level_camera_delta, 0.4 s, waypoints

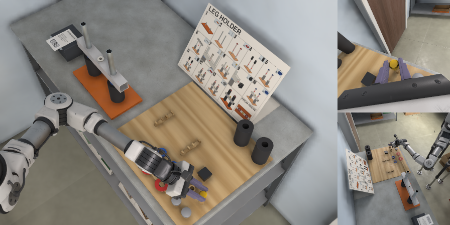R 108 1175 465, 75 61 -23, -29 0 -96, 25. Camera 2039, 0 83 55, 100 0 0

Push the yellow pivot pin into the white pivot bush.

R500483500500500500490
